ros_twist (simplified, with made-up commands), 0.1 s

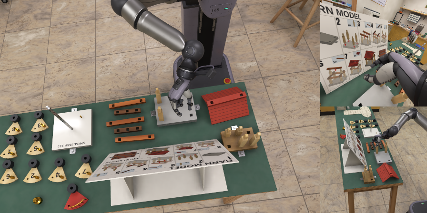R 572 -219 172, 46 20 -86, 45 -89 3, 15, tips 13 20 105, 13 59 106, 5 36 62, -9 34 55. Base. Camera 930 -272 958, -44 -3 -90, 11 99 -9

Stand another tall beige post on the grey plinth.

twist: {linear: {x: 0.065, y: 0.123, z: 0.004}, angular: {x: 0.01, y: 0.02, z: 0.68}}
gripper: {position: 0.015}
thumb: {thumb_x: 0.000, thumb_y: 0.000, thumb_z: 0.000}
index: {index_x: 0.000, index_y: 0.000, index_z: 0.000}
middle: {middle_x: 0.000, middle_y: 0.000, middle_z: 0.000}
ring: {ring_x: 0.000, ring_y: 0.000, ring_z: 0.000}
cmd_vel: {linear: {x: 0.000, y: 0.000}, angular: {z: 0.00}}
